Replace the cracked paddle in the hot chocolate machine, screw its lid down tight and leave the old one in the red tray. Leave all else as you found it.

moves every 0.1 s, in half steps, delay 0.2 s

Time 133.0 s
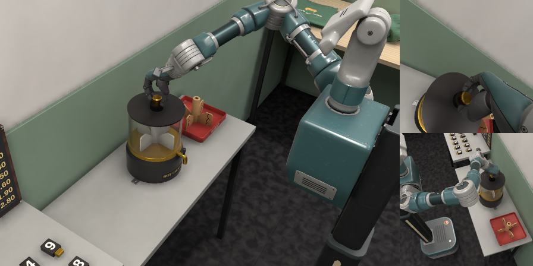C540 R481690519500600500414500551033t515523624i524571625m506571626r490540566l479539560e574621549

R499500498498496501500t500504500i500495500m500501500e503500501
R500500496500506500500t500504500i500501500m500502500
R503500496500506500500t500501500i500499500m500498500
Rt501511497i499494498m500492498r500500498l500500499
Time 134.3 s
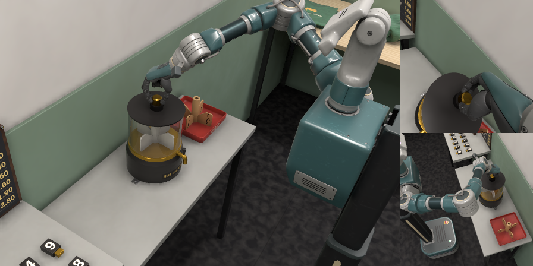C540 R481691519500600500405500530022t515529624i523564625m506567625r490540560l479540554e576622551

R501500497502548499500t503533486i498483494m499481492r500501498
R502500499502556499500r499501498l500501499
R502500499502560499500l500501499
R502498499502562499500
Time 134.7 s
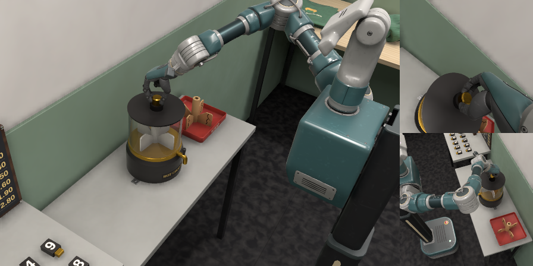C540 R481691518500600500415500552021t515529624i524563625m505567625r490541557l479541552e571620547

R502498499501562497500r500502499
R502500499499560498500
R502498499500560500500e458494457
R504498500502562499500
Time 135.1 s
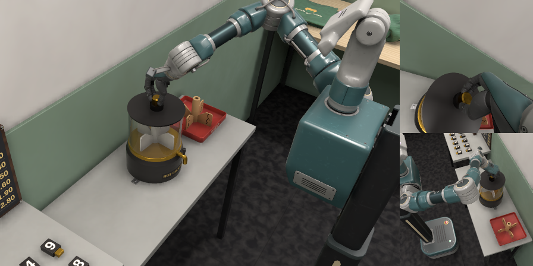C540 R480690518500600500444500583021t514529624i524563625m505567626r490543556l478542551e563619540

R504498500501562497500
R504498498501562497500
R504498500502560499500
R506498499502562499500
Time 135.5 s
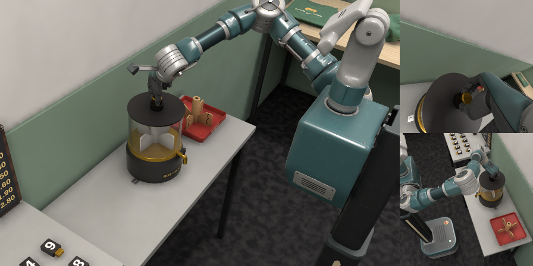C540 R480691519500600500482500598021t514529624i524563625m505567626r490543556l478542551e555619532

R506498499499562498500
R505498497499562498500
R508498498499562498500i497487495m500479491
R508498498500562500500t510533485
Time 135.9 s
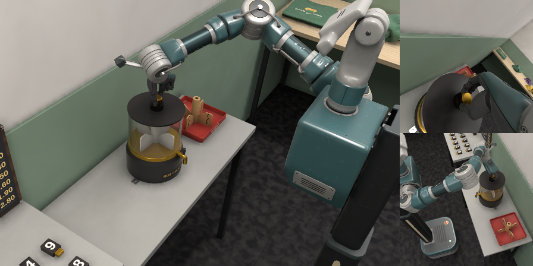C540 R480691519500600500523500597020t510529624i525562625m505568626r490543556l478542551e548622525

R508498498499552498500
R510496497499536498500t516533486m499478490
R505498497500492500500
Rt521533486
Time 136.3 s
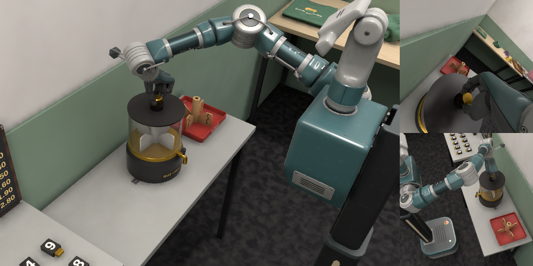C540 R479691519500600501557500582018t504531622i525559624m507569626r490543556l478542551e544626521

hold
Rt520534485i496488495
hold
R502500499500500500500t522534484
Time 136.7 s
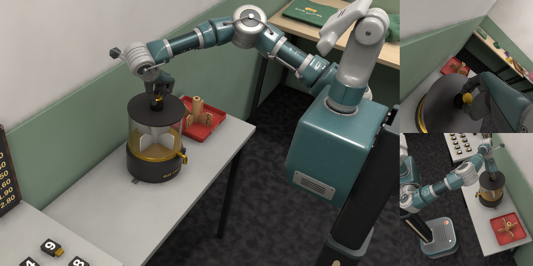C540 R479691519499600501551499586019t506530623i525560624m507568626r490543556l478542551e545626522

hold
Rt523534484i495488495m498478489
hold
R502500499500500500500
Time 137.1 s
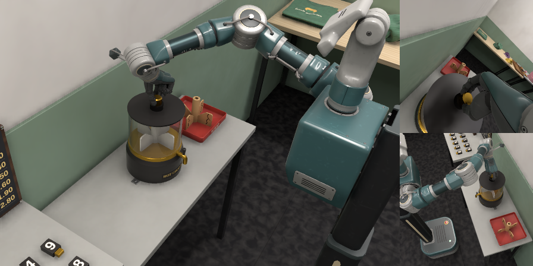C540 R479691519499600502550499586019t506530623i525560624m506568626r490543556l478542551e544626521

hold
hold
hold
R505498497497492499500t517532487i497488495m501480491
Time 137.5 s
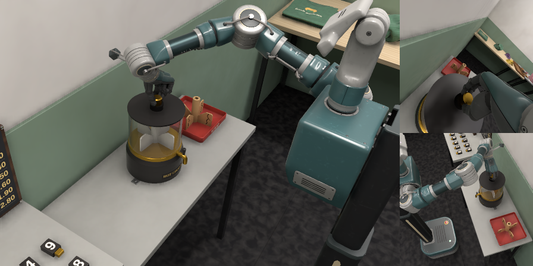C540 R479691519499600502549499587019t506530623i524560624m504568625r490543556l478542551e544625522

R508498498497476499500t511515497i498495499m501491497
R508498498498468501500t500499500i500501500m499500500
R506498499498468501500m499501500
R504498498499472498500t498499499i500501499m500502500
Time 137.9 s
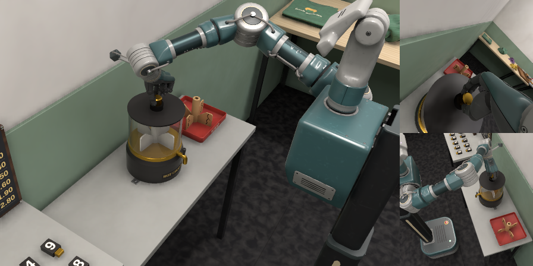C540 R479691519499600501537499593022t508528624i524561625m504568626r490543556l478542551e547624524

R504498498499476498500t499499499i500502500m500503500
R503500496500480500500t499498499i500503500m500504500
R503500496498476501500t504495501i499508501m501504500r500498504l501498502
R504500495498446501500t507495501i499508501m502502500r500499503l501497503
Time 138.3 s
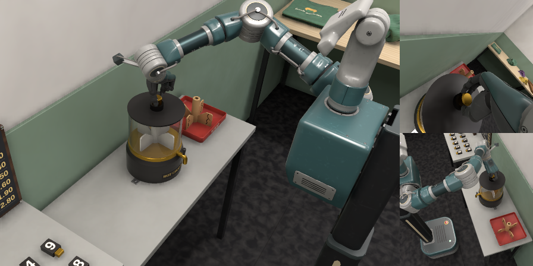C540 R480691519499600501521499598028t507525623i525564624m504571626r490543556l478542551e549622527

R504498495500412500500t507498502i499505501m502499500r500498507l500498505
R506498494500390500500r500500504
R503498494500386500500t502501500r500499503l500500502
R502500495498386501500r500500502l501500502e575502571
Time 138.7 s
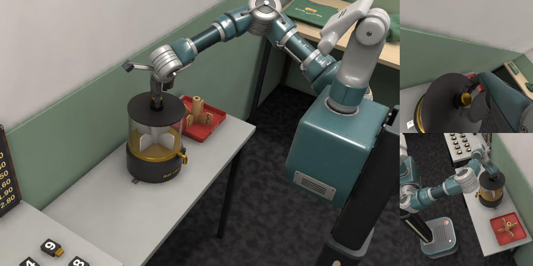C540 R480691519499600501469499595036t514521625i524571626m506572626r490541562l478539556e558619536

R503498496498392501500r500500502
R503498496500430500500r500500502
R501498497501470502500r500500502l500500502
R497500495
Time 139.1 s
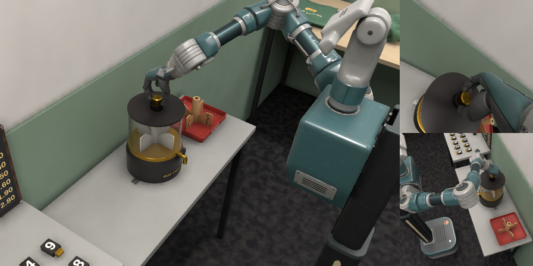C540 R481690519499600501416499554035t515522624i523571626m506572626r490541564l479539558e572620547

Rr500499501
hold
hold
Rt500502500i500496500m500497500
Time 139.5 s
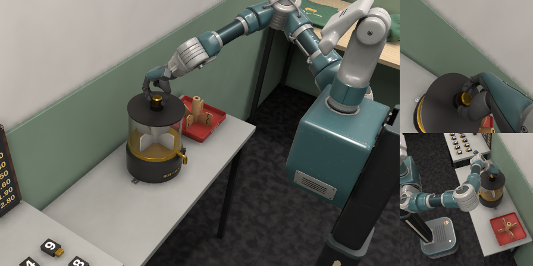C540 R481690519499600501414498551035t515522624i523571626m506572626r490540566l479539559e572620548

R501498497499502498500t500505500i500494500m500494500
Ri500494500
R500498496500504500500t500504501i500494500m500494500
Rt500499500i500498499m500499499
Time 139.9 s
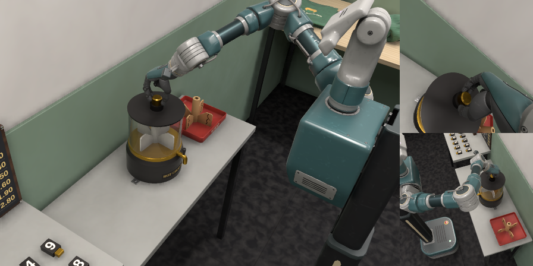C540 R481690519499600501415499552027t515525624i524567626m506568626r490540566l479539559e572620548

R503500496500506500500t501513497i499493498m500493497r500500499l500500499
R503500496500506500500t503526490i498487495m500487494r500500497l501500497
R503500496500506500500t504535485i497482493m500482492
R501498497500506500500t504533486r500500497
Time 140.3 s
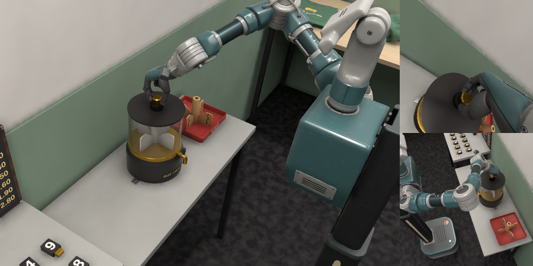C540 R481691519499600500417499555023t515528624i524565625m506566625r490540565l479539558e571620547

R501498497500508500500i498481494m499481492r500500497l501500498
R501498497500516500500l500500498
R501498497502524499500r500500497l500500498
R501498497502538499500t504533486r500500497l500500498
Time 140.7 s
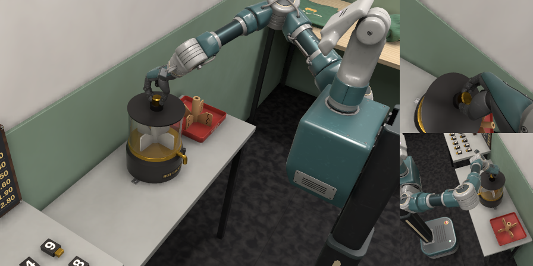C540 R481691519499600500420499560021t515529624i525563625m507566625r490540561l479539555e570619546

R501498497502552499500
R501498497500560500500t508533486i496484494r500501498l500501498
R502498499500562500500
R504498500500562500500t514533486i496486494m498479490
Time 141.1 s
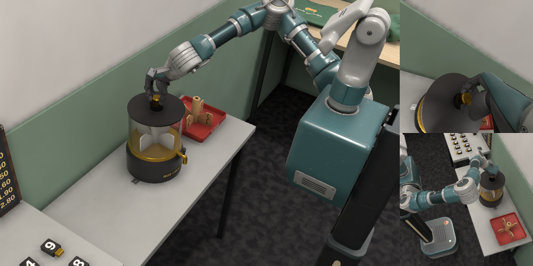C540 R480691518499600501443499582020t507529623i525561625m508567626r491540558l479539553e564618541

R505498502502560499500t518533486i496487495m497478490r499501499l500501499
R504498498500480500500
Rt523533486i497489495m496476489l500501499
Ri498490496r500501499l500501499
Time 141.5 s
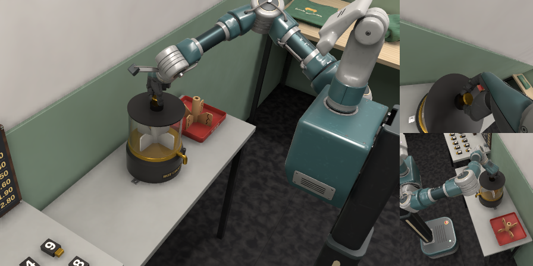C540 R479691518498600501464498593018t503530622i523558624m508568625r490541557l478541552e559619536

Ri497487494m498477490
hold
R500500496500500500500t519534485r500501499
hold
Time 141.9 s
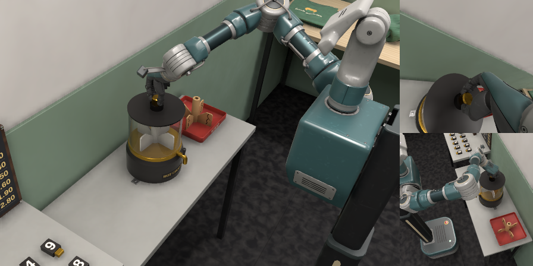C540 R480691518498600501452498588020t509529623i524560624m508568626r490542556l478542551e562619539

Rt520534485
hold
R501500497500500500500
Rt519534484
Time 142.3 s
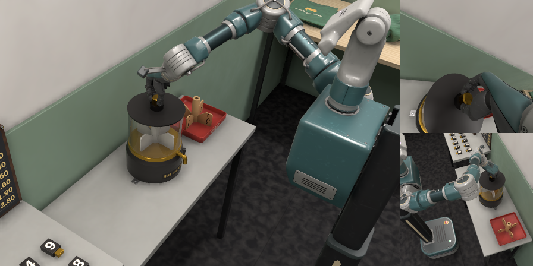C540 R480691518498600500451498587020t511529623i524560624m507568625r490543556l478542551e562619539

hold
hold
R501498497500492500500t514525491i498490497m498483494
R504498498502478499500t502507498i499497499m499495498
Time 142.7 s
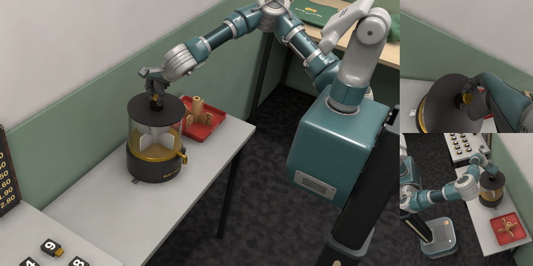C540 R479691518497600500449498586020t515529624i524560624m507568625r490543556l478542551e562619539

R511496494499468498500t486482506i501504501m501504501
R512496493500466500500t485479506i501506501m501506501
R510498497500468500500t486482505i501505501m501505501
R509496500502472499500t488485503i500504500m501504500
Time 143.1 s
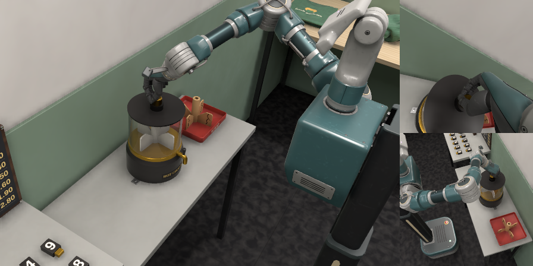C540 R478690518498600500434498575009t525540621i523560624m507568625r490543556l478542551e565619543

R503474501t493489500i500508500m500506499r500499502l500499501
R501450497500492500500t498488500i500515500m500511499r500499504l500499504
R510432490t500485500i500521500m499514500r500498507l500499503
R527428483t502489500i500515500l501498505
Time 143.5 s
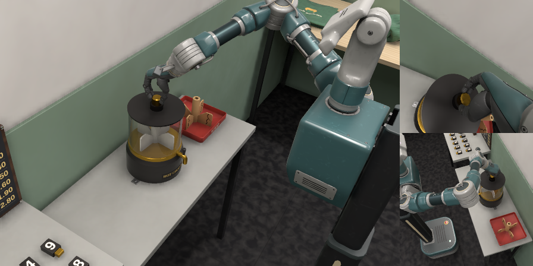C540 R480686518498600501425498567038t513520624i524570625m507576625r490542557l478541552e569618545

R548430471500498500500t502493500i500507500m499504500l500500503
R567440464500496500500i500500501r500500502l500500503e543460504
R579452457t501499501m500499500r500500502l500500502
R584462454502496499500r500500502
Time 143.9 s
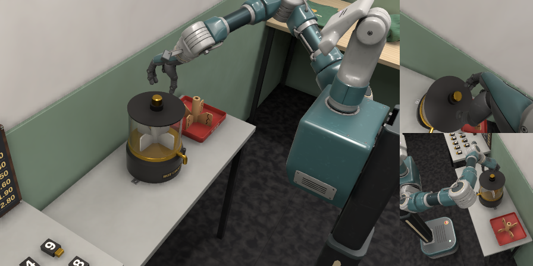C540 R488672514498600500424498565061t514509624i524585625m506585625r490540563l478540557e576611545

R582476455r500500502l501500501
R575488457l501500501
R555506468499498498500r500500501
R534518479
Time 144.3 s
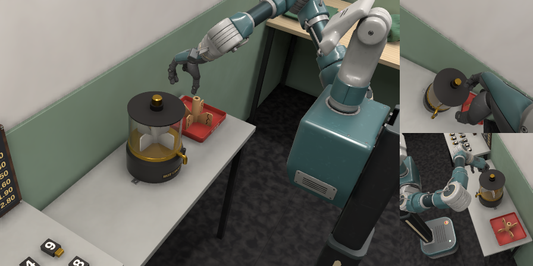C540 R504667505498600501423498564060t515509625i524584626m506584625r490540565l479540558e584605546

R515518490l500499501
hold
hold
R502500495
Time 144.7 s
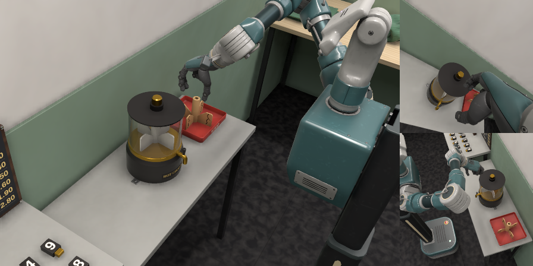C540 R509670502498600501423498563060t515509625i524584626m506584625r490540566l479539559e585606547

hold
hold
hold
hold
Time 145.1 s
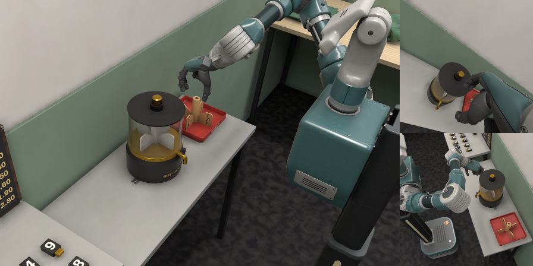C540 R509670502498600500422498563060t515509625i524584626m506584625r490540566l479539560e585606547

hold
hold
hold
hold
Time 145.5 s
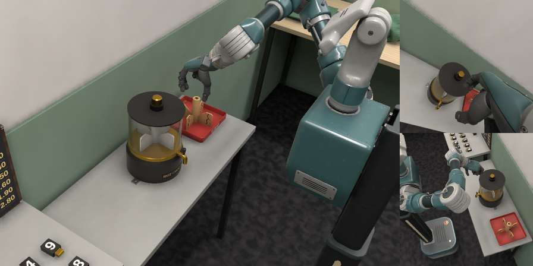C540 R509670502498600500422498563060t515509625i524584626m506584625r490540566l479539560e585606547

hold
hold
hold
hold
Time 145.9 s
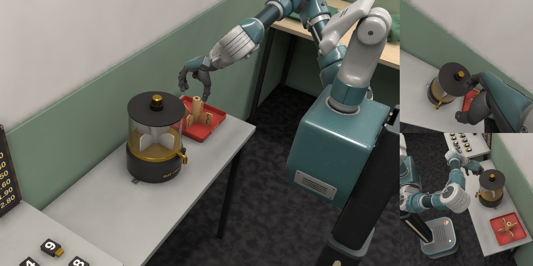C540 R509670502498600500422498563060t515509625i524584626m506584625r490540566l479539560e585606547

done
